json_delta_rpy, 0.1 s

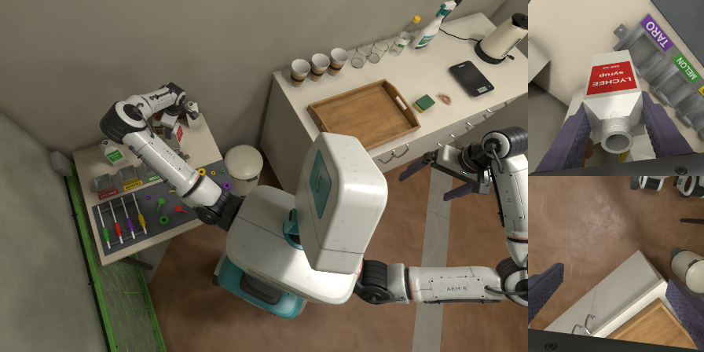R 359 -290 521, 0 0 -100, 0 100 0, 128. L 328 610 181, -5 21 -98, -97 -23 0, 56. Base. Camera -139 100 1231, 40 6 -91, 41 -90 12

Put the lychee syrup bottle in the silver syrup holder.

{"left": {"position": {"x": -18.8, "y": 11.8, "z": 2.4}, "rotation": {"roll": -0.1, "pitch": -0.2, "yaw": -3.4}, "grip": 0.40}}
